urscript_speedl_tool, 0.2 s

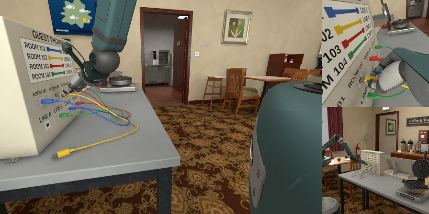R -334 101 527, -80 60 -6, -8 0 100, 3, tips 16 32 124, 16 55 125, 7 45 63. Base. Camera 1023, 0 28 96, 100 0 0

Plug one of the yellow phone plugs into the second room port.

speedl(in_tool([0.008, -0.002, 0.010, 0.00, 0.00, 0.00]), a=5)
rq_move(255)
set_thumb([0.000, 0.000, 0.000])
set_index([0.000, 0.000, 0.000])
set_middle([0.000, 0.000, 0.000])
set_base([0.000, 0.000, 0.00])
